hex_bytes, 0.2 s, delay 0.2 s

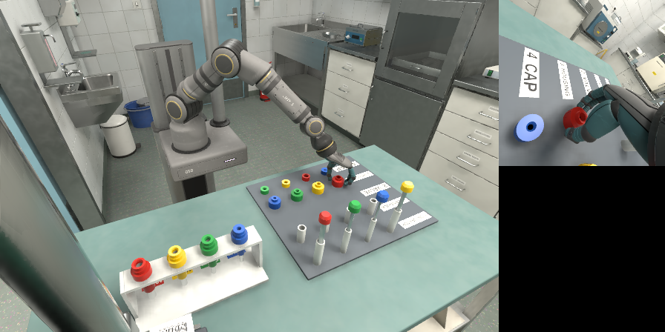R 281 567 709, 0 100 0, 92 0 -38, 40, tips 13 13 105, 18 65 106, 4 65 105. Base. Camera 595, -2 58 82, 100 3 0

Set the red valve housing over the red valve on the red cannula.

800800800800800800C427FF7ED7F78017DD7F67FF8007F8800800800
